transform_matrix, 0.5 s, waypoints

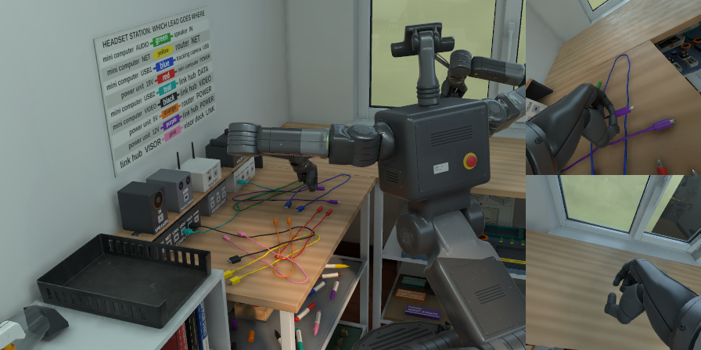R 398 -336 268, 35 21 -91, 52 -86 0, 6, tips 17 32 107, 18 62 108, 7 43 74, -10 40 66, -21 39 60. L 431 172 23, -10 -13 -99, -80 60 0, 0, tips 17 -39 106, 19 -52 107, 7 -45 63, -10 -43 56, -22 -42 51. Base. Camera -1319 1108 907, 85 -36 -38, -41 -91 -6
right matrix: 0.784 0.515 0.347 0.398 0.470 -0.857 0.211 -0.336 0.406 -0.002 -0.914 0.268; gripper: 0.006; thumb: 0.017 0.032 0.107; index: 0.018 0.062 0.108; middle: 0.007 0.043 0.074; ring: -0.010 0.040 0.066; little: -0.021 0.039 0.060
left matrix: -0.593 -0.799 -0.100 0.431 -0.788 0.601 -0.134 0.172 0.168 -0.001 -0.986 0.023; gripper: 0.000; thumb: 0.017 -0.039 0.106; index: 0.019 -0.052 0.107; middle: 0.007 -0.045 0.063; ring: -0.010 -0.043 0.056; little: -0.022 -0.042 0.051
base: 0.000 0.000 0.000

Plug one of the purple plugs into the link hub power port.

right matrix: 0.783 0.515 0.347 0.398 0.470 -0.857 0.211 -0.336 0.406 -0.002 -0.914 0.268; gripper: 0.007; thumb: 0.018 0.031 0.106
left matrix: -0.334 -0.938 -0.090 0.446 -0.924 0.344 -0.166 0.177 0.187 0.027 -0.982 0.055; gripper: 0.001; thumb: 0.022 -0.066 0.084; index: 0.026 -0.026 0.085; ring: -0.010 -0.043 0.055; little: -0.021 -0.042 0.051
